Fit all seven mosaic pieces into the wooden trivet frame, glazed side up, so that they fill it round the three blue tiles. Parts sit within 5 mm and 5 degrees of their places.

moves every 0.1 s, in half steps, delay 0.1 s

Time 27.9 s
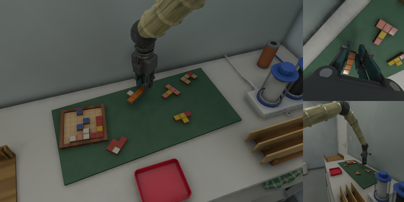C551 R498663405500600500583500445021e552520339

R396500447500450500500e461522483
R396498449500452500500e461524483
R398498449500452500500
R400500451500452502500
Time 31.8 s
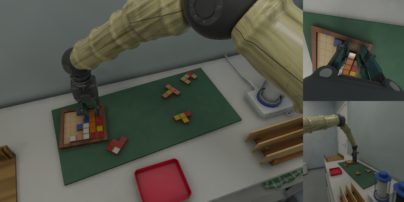C551 R451672382500600500598500521031e531539332

R500490500
R500480500
R504470500500502500500
R512466503500504500504
R527472512500508500500e523472508
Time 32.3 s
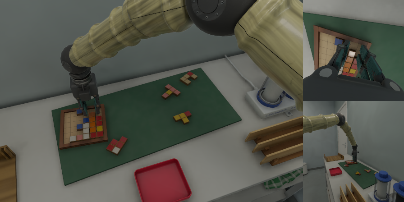C551 R451667382500600500598500520031e532535331

R548484522500514500510e531474517
R569494536500520500500
R586498544500526500509
R598498547500528500500
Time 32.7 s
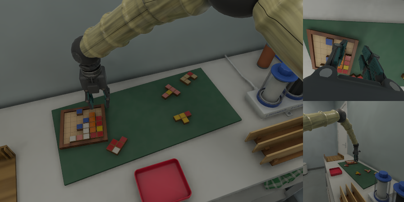C551 R464664388500600501600500508049e540528335

R602498549500530500504
R602500549500530500500
R602500549500530498500
R602500549498530498500e552484529
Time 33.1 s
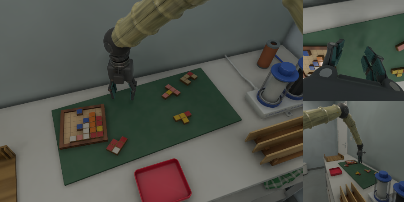C551 R486664399500600501599500485060e551522340

R602498551500530500500e555484531
R604502549500530500500e552486527
R602500549500530498500e550490522
R602498549500530498500e550492522
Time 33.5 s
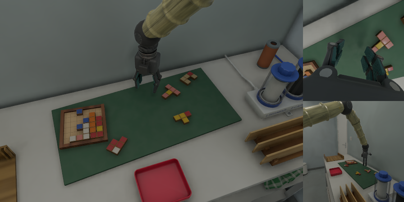C551 R509665410500600500593500463060e563519346

R602498551500530500500
R604500549500530500500
R600502547500530500500
R588500544500526500500
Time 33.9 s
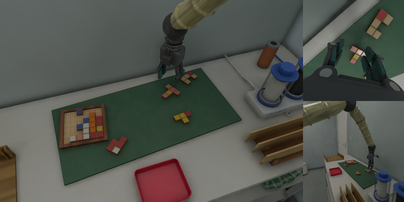C551 R532664421500600500582500442060e575518351

R575502537500522498500
R554512527500516498500
R533520517500510498500
R515518507
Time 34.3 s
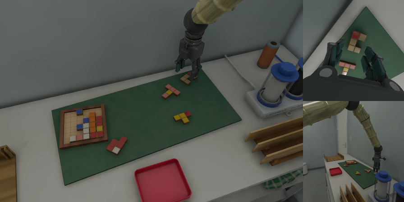C551 R547666429500600500572500430060e580520354

R504510500502502500500
hold
hold
hold
